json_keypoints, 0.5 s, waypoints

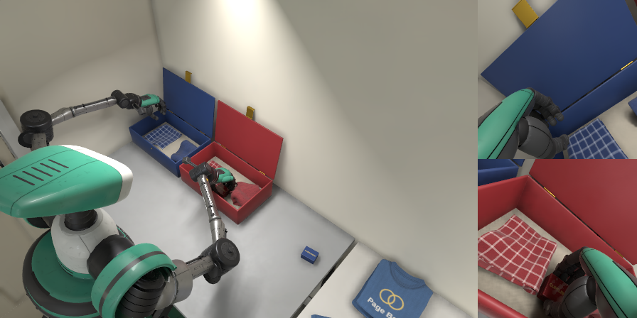R 580 60 32, 0 0 -100, 100 1 0, 36, tips 15 19 124, 20 70 126, 4 70 125, -12 69 122, -28 67 109. L 630 488 145, 25 0 -97, -97 2 -25, 23, tips 15 -28 124, 21 -65 125, 4 -66 126, -13 -66 121, -27 -68 110. Base. Camera -59 -652 1205, 50 47 -73, 68 -73 -1
{"right": {"points": [579.6, 59.7, 152.1, 551.9, 59.5, 32.1, 607.8, 60.0, 32.2], "thumb": [14.6, 19.0, 124.5], "index": [20.2, 70.1, 125.6], "middle": [3.8, 69.8, 124.9], "ring": [-12.1, 69.3, 121.6], "little": [-27.6, 66.8, 109.5]}, "left": {"points": [599.7, 488.7, 261.0, 609.1, 488.5, 139.5, 650.3, 487.9, 150.1], "thumb": [15.0, -28.1, 124.2], "index": [21.2, -65.5, 125.2], "middle": [3.7, -65.7, 125.6], "ring": [-12.6, -66.0, 121.5], "little": [-27.5, -68.1, 109.5]}, "base": [0.0, 0.0, 0.000]}

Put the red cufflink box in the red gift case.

{"right": {"points": [580.0, 60.4, 150.6, 559.5, 60.0, 30.6, 600.6, 60.3, 30.6], "thumb": [14.4, 34.9, 121.5], "index": [20.0, 62.8, 124.2], "middle": [4.1, 65.4, 124.1], "ring": [-12.2, 67.2, 121.4], "little": [-27.4, 67.3, 109.4]}, "left": {"points": [599.7, 488.7, 261.0, 608.8, 488.6, 139.4, 650.6, 487.9, 150.2], "thumb": [14.7, -27.9, 124.5], "ring": [-12.7, -66.2, 121.6], "little": [-27.5, -68.2, 109.5]}, "base": [0.2, 0.0, 0.000]}
